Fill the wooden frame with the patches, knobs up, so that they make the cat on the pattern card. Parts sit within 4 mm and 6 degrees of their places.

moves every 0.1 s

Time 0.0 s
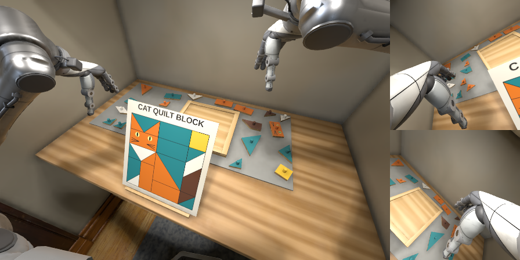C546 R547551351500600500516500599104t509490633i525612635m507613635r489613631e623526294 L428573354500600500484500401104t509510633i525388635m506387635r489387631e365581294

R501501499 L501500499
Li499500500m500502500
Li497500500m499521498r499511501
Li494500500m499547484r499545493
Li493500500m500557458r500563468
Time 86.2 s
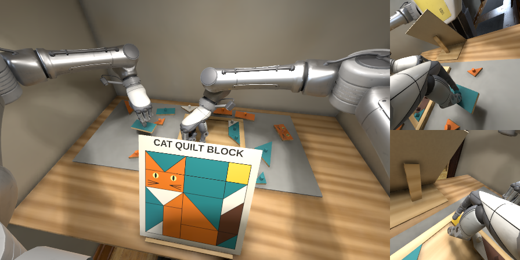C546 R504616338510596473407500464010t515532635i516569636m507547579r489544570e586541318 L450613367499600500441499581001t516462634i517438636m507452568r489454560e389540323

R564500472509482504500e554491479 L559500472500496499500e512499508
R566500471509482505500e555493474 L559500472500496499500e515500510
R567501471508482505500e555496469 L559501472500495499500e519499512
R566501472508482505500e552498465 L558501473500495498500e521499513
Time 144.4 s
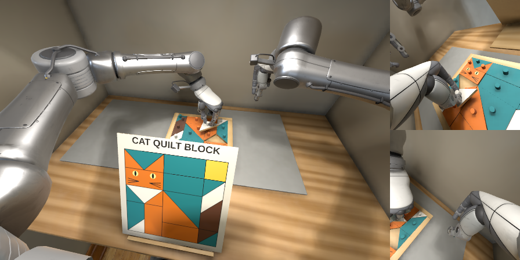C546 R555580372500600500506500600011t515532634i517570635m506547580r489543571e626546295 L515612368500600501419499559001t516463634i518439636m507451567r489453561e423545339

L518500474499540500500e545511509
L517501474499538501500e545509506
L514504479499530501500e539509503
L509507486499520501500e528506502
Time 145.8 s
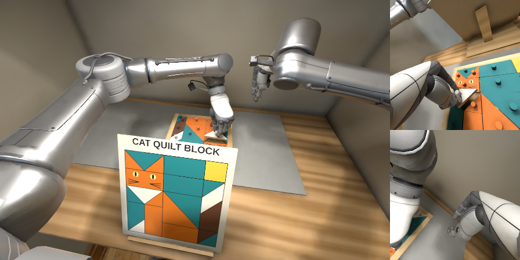C546 R555581372500600500506500600011t515532634i517570635m506547580r489543571e626546295 L522615358500600500463500593001t516463634i518439636m507451567r489453561e442551341

hold
hold
L500506499500497500500
L500513499500495500500
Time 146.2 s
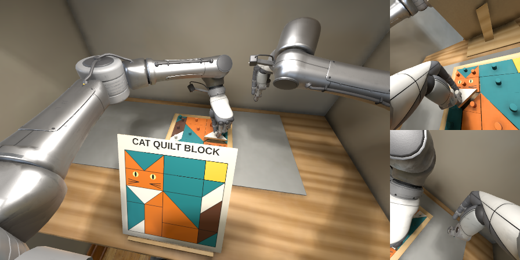C546 R555581372500600500506500600011t515532634i517570635m506547580r489543571e625546295 L522617358499600500460500592001t516463634i518439636m507451567r489453561e442551341

L500515499
L500513499
L499510499
L499507499
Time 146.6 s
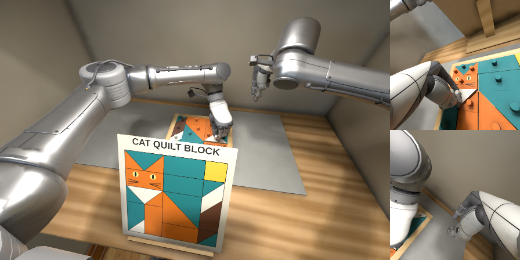C546 R555581372500600500506500600011t515532634i517570635m506547580r489543571e625546295 L522622358499600499459500591001t516463634i518439636m507451567r489453561e442555341

L499504499
hold
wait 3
L500501499
hold
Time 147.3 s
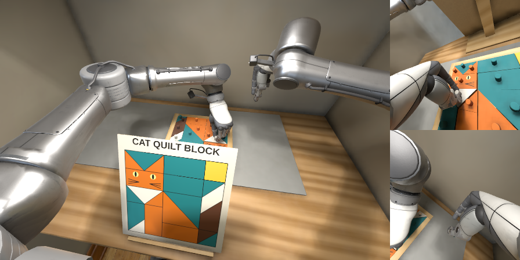C546 R555581372500600500506500600011t515532634i517570635m506547580r489543571e626546295 L522623358500600500459500591001t516463634i518439636m507451567r489453561e442555341

L499502499t501494499i500506498
L499502499t500498499i500502499
L499502499t500501500i500499500
hold
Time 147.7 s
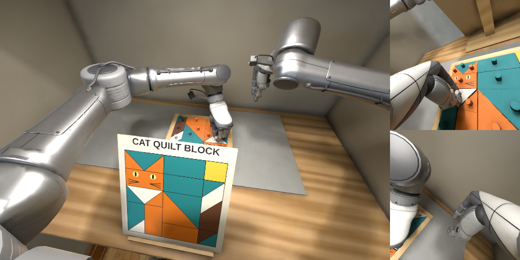C546 R555581372500600500506500600011t515532634i517570635m506547580r489543571e626546295 L522623358500600500459500591003t516464634i518438636m507451567r489453561e442556341

Li500499500
L499501499t500501500i500499500
L499500499t500503500i500497500
L499494499t499506500i499491500m500501503r500501503
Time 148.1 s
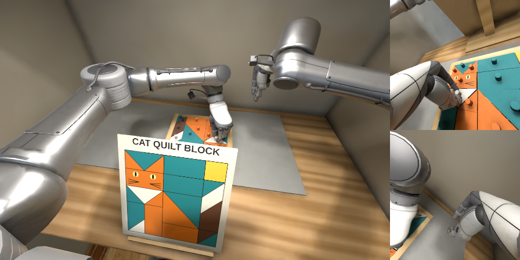C546 R555581372500600500506500600011t515532634i517570635m506547580r489543571e626546295 L522623358500600500459500591005t516466634i518437636m507451567r489453561e442556341

L498486500501499500500m500501505r500502506
L490481502501496500500t500502500i499496500m500501508r500503507
L480479506500490500500m500501506r500501506
L466482513499478499500t500498500m500499504r500501504e457485497
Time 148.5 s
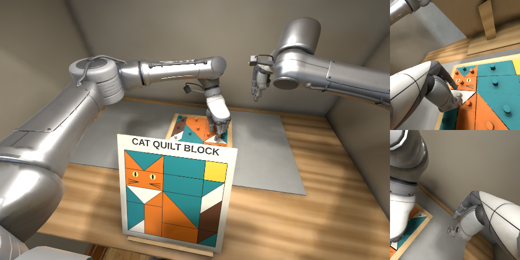C546 R554581372500600500506500600011t515532634i517570635m506547580r489543571e625546295 L518616359499600501452499588012t515470634i517430636m507453575r489456568e435551341

L455485519500467499500m500500502r500500503e442483492
L449487522500462500500m500500502e437482485
L449487522500461500500m500500502
L449486522500461500500m499500502
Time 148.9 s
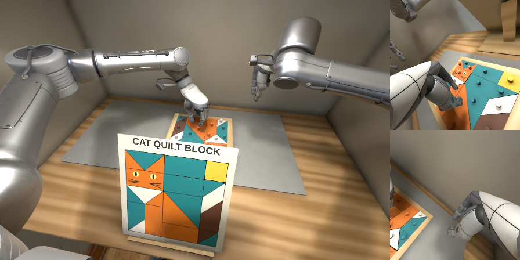C546 R555580372500600500506500600011t515532634i517570635m506547580r489543571e626546295 L498609369499600500414499551010t515468634i517430636m507453578r489456571e409543335

L449486522500461499500m499500502e449480474
L449486522500460499500m500500502e454479472
L450486521500461500500e461479472
L452487521500462500500e469477473
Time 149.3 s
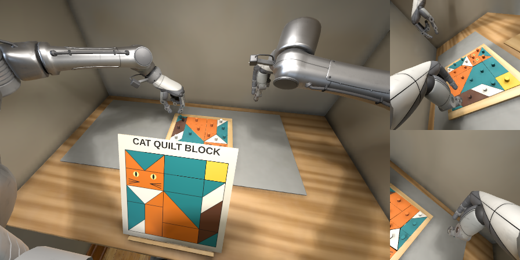C546 R555581372500600500506500600011t515532634i517570635m506547580r489543571e626546295 L476603379500600499400500494010t515468634i517430636m507453580r489456571e388534322

L454488520501464500500
L466490514501473500500
L479494509501482500500
L491498504501491501500
